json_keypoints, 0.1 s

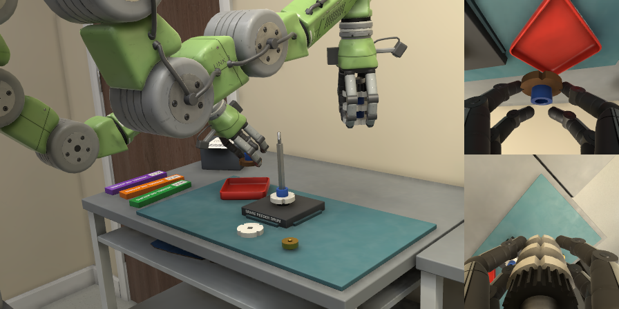R 611 -176 1116, 0 0 -100, -70 -71 0, 36, tips 19 -26 146, 18 26 146, -18 25 146, -18 -26 146. L 647 143 990, 60 -14 -79, 22 98 0, 47, tips 19 31 147, 18 -32 147, -18 -17 143, -18 17 143. Base. Camera -279 -789 1353, 65 71 -27, 72 -69 -7
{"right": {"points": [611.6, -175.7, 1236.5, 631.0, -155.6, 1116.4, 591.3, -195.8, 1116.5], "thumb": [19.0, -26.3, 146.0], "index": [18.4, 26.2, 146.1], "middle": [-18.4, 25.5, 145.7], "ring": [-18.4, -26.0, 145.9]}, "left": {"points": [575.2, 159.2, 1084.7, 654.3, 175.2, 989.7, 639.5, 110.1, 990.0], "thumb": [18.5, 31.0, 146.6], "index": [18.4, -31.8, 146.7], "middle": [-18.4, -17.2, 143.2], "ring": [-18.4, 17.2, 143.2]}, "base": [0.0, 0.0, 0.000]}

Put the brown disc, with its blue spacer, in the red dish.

{"right": {"points": [611.5, -175.8, 1237.0, 625.7, -161.1, 1116.9, 596.4, -190.7, 1117.1], "thumb": [18.7, -10.1, 141.1], "index": [20.4, 2.2, 137.2], "middle": [-16.4, 3.5, 137.8], "ring": [-16.4, -3.0, 137.9]}, "left": {"points": [579.0, 170.5, 1066.5, 656.1, 185.1, 972.1, 648.2, 133.9, 971.9], "thumb": [18.4, 20.0, 144.5], "index": [18.4, -16.1, 143.3], "middle": [-18.4, -17.0, 143.2], "ring": [-18.4, 17.0, 143.2]}, "base": [-0.1, 0.0, 0.000]}
